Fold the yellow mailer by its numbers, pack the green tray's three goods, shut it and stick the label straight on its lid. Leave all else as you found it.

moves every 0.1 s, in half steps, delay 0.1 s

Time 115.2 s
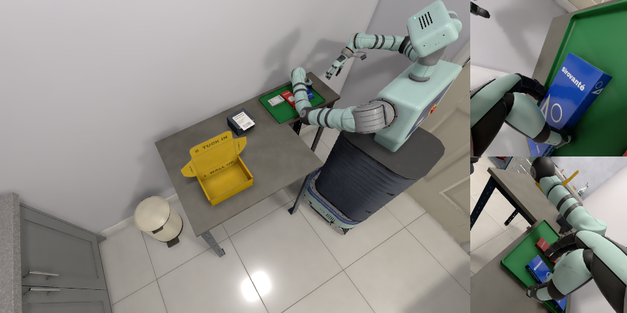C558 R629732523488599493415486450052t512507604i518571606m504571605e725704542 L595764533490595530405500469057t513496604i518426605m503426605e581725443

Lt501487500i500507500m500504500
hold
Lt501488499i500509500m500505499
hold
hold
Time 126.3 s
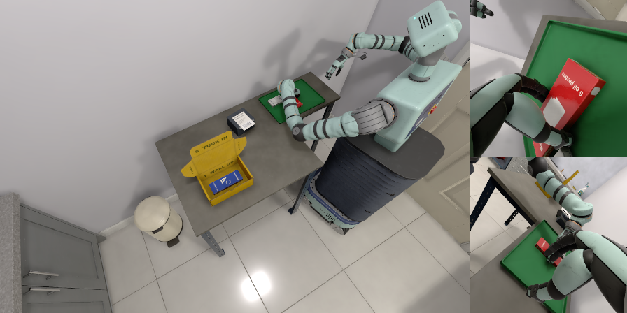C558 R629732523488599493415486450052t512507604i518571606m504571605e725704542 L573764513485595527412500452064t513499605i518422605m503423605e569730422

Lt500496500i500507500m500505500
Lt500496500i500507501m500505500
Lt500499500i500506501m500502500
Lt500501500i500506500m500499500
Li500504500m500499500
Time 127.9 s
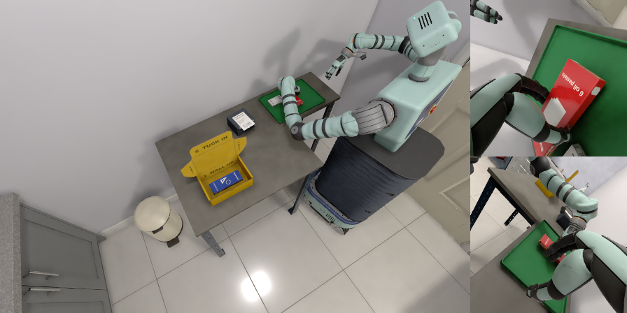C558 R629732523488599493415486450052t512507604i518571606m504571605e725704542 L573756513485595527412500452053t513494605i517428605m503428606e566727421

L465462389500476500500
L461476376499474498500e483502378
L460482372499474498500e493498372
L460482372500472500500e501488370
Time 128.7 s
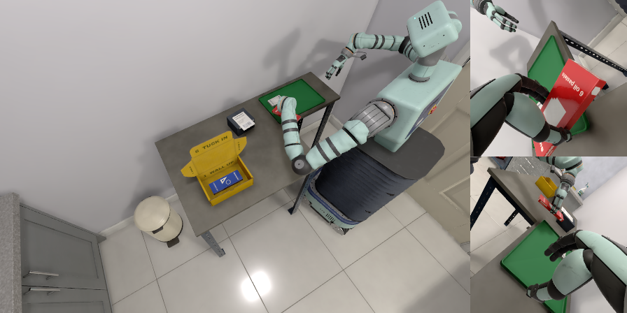C558 R629732523488599493415486450052t512507604i518571606m504571605e725704542 L557744466476595521435501424053t513494605i517428605m503428606e562722369

L454482374500470500500e552470393
L450482375498468501500e560472406
L447486378498466501500e563478421
L443490379498466501500e564486436
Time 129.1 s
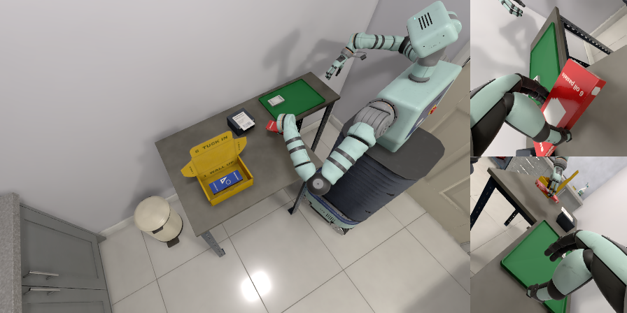C558 R629732523488599493415486450052t512507604i518571606m504571605e724704542 L546740435472595515456501410053t513494605i517428605m503428606e574716345

L438494381498466501500e558492450
L432496383498464501500e549494464
L425498387498462501500e535494477
L416498394498462501500e517494486
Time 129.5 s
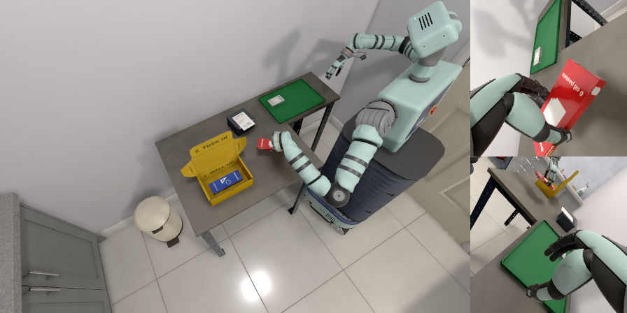C558 R629732523488599493415486450052t512507604i518571606m504571605e724704542 L534739413470595508477501403053t513494605i517428605m503428606e587714334

L408498401498460501500e497492497
L400496410498460501500e480494509
L391496421498460501500
L384498432499458503500
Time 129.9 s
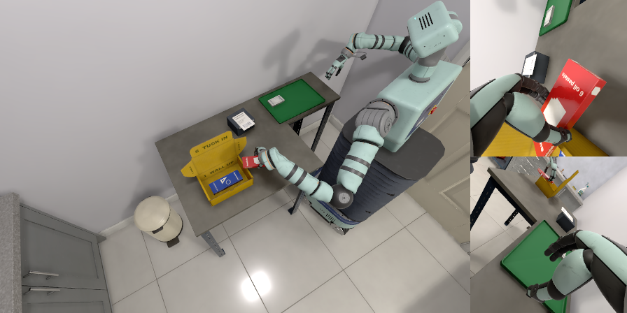C558 R629732523488599493415486450052t512507604i518571606m504571605e724704542 L515739390470595499506501400053t513494605i517428605m503428606e587713333

L378496446497458503500
L379498461499462503500
L396518476499468503500
L421540489497476503500
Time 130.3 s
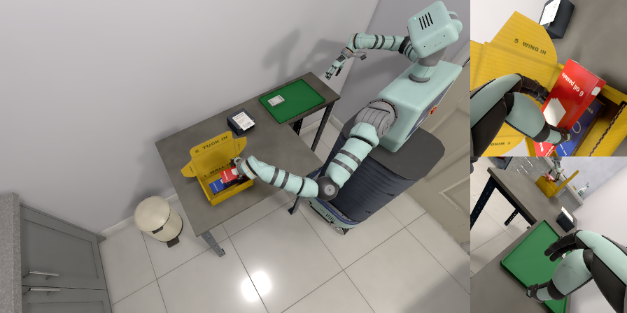C558 R629732523488599493415486450052t512507604i518571606m504571605e724704542 L485740376472596490538501407053t513494605i517428605m503428606e573709341

L456562499
L485574505499496503500
L499564503
L503542501t500492500i500505500m500504500
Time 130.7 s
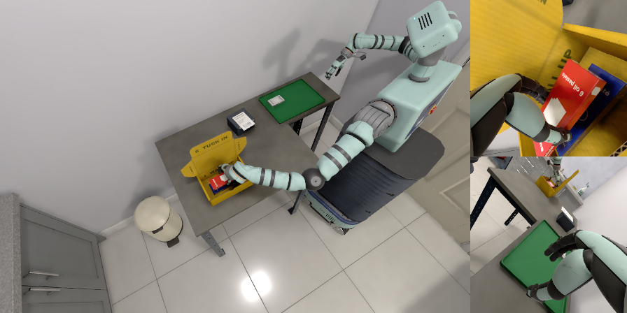C558 R629732523488599493415486450052t512507604i518571606m504571605e724704542 L474753375473595486547500412053t513494605i517428605m503428606e566713351

L503520501t500497500i500502500m500501500
Lt500501500i500499500m500499500
Lt500501500i500498500
Lt500502500i500498500m500498500
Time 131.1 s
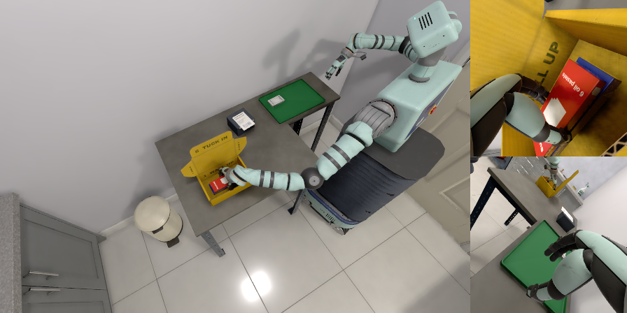C558 R629732523488599493415486450052t512507604i518571606m504571605e724704542 L474759376473595486547500412056t513496605i517427605m503427606e566716353

Lt500502500i500497500m500497500
Lt500505500i500495500m500494500
Lt500504500i500495500
hold
hold
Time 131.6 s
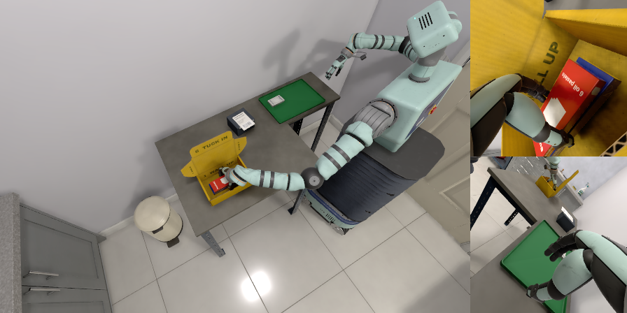C558 R629732523488599493415486450052t512507604i518571606m504571605e724704542 L474759376473595485548500412067t513501605i517421605m503421606e567716353

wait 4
L504494499
hold
hold
hold
L505452496
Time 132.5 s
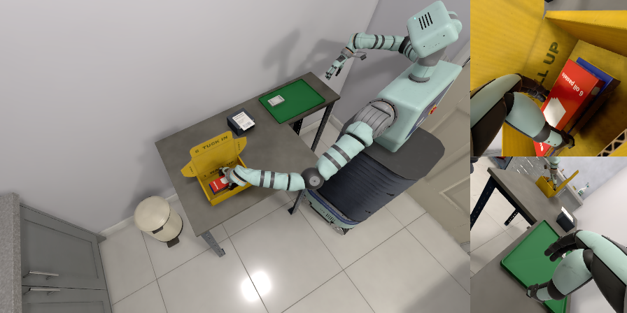C558 R629732523488599493415486450052t512507604i518571606m504571605e724704542 L474759376473595485548500412067t513501605i517421605m503421606e567716353

L514410491t500502500i500498500m500498500
L541410496500502500500
L571432507500506500500e543488444
L599462528500508500500e562506445
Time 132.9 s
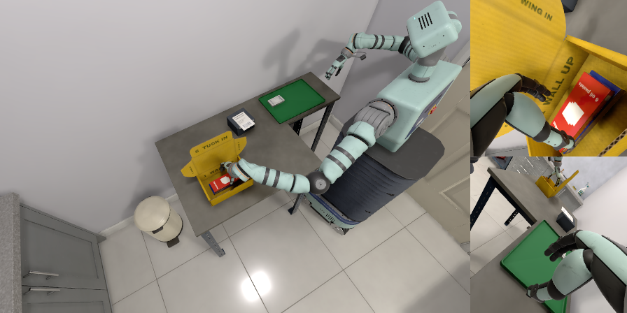C558 R629732523488599493415486450052t512507604i518571606m504571605e724704542 L480744375472595485546500411071t512503605i517419605m503419606e569710346

L613488546502508499500e569516451
L614498563502508499500e561514462
L608500577501508497500e545512475
L598498591501508497500e522508491
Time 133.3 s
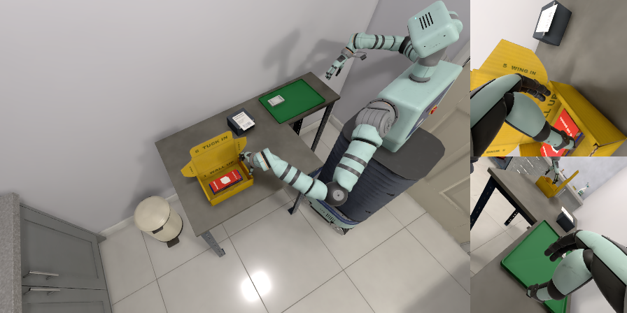C558 R629732523488599493415486450052t512507604i518571606m504571605e724704542 L500741384471595487542500409071t513503605i517419605m503419606e583712335

L586498601e501508504
L575498611e480508517
L566498616502502499500e462508531
L559498620e445508546
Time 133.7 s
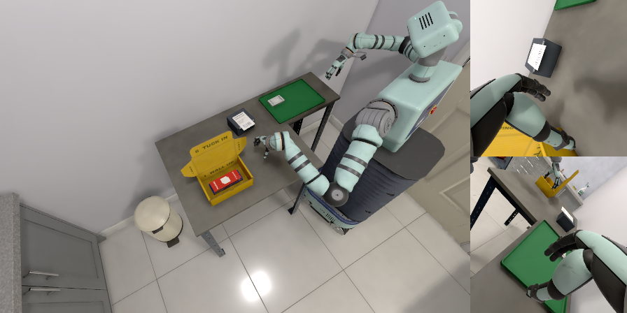C558 R629732523488599493415486450052t512507604i518571606m504571605e724704542 L521741409471595487539500408071t513503605i517419605m503419606e585714335

L554500624e436512564
L545500624502500499500e432520582
L541502625502498499500e434528598
L540504628502496499500e442534615
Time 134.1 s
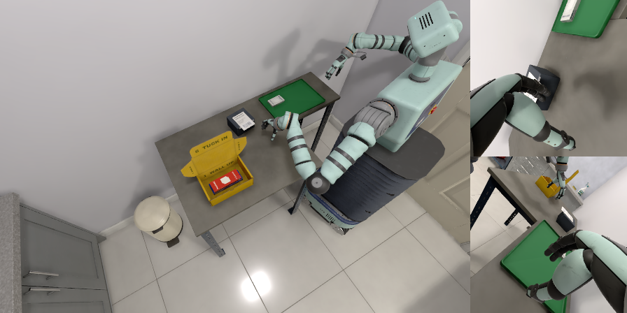C558 R629732523488599493415486450052t512507604i518571606m504571605e724704542 L531742436471595487539499408071t513503605i517419605m503419606e571717348

L537504631502496499500e456538627
L535504632502496499500e472540637
L533504630502496499500e485536639
L532504630503494501500
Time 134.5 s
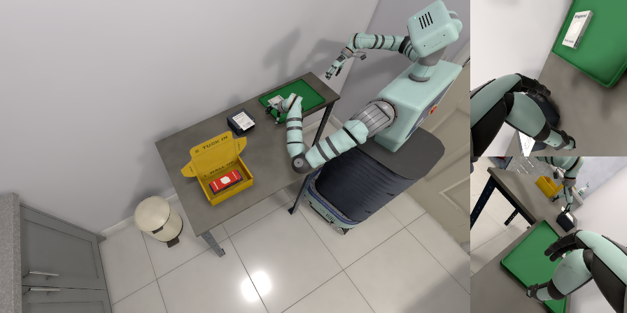C558 R629732523488599493415486450052t512507604i518571606m504571605e724704542 L538744464472595486543499410071t513503605i517419605m503419606e562725375

L533506630503494501500
L531504631502494499500
L531504631502492499500
L531504631503492501500
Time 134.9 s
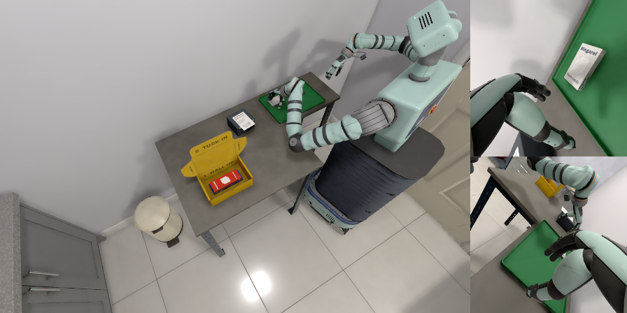C558 R629732523488599493415486450052t512507604i518571606m504571605e724704542 L544746488473595485547499412071t513503605i517419605m503419606e563729405

L530504623503492501500
L520500576
hold
L503496501
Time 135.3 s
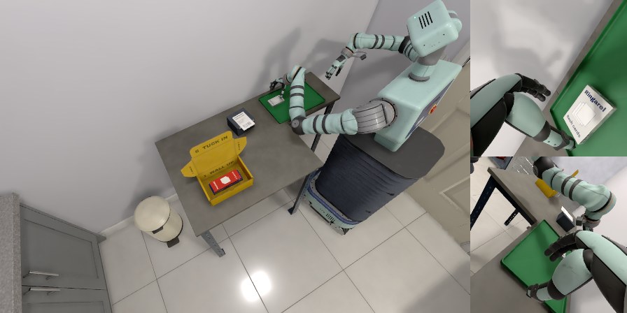C558 R629732523488599493415486450052t512507604i518571606m504571605e725704542 L549747512474595483553499415071t513503605i517419605m503419606e568725428

hold
L501504497t500499500
L499538498t500497500i500502500
L497570497500502500500t500499500i500501500
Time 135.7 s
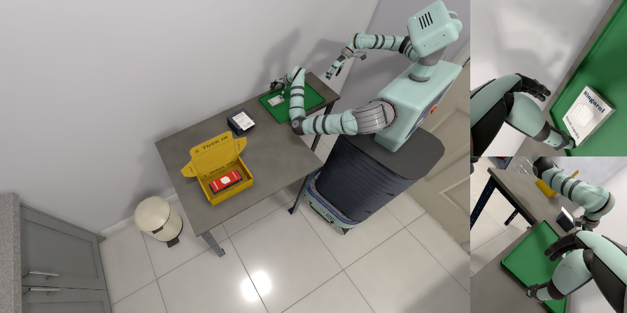C558 R629732523488599493415486450052t512507604i518571606m504571605e725704542 L549749512474595484552500415071t513502605i517419605m503419606e569725428

L499570496t500498500i500502500m500501499
L499552496501502502500t500501500i500499500
L501528496
L501506497m500499500
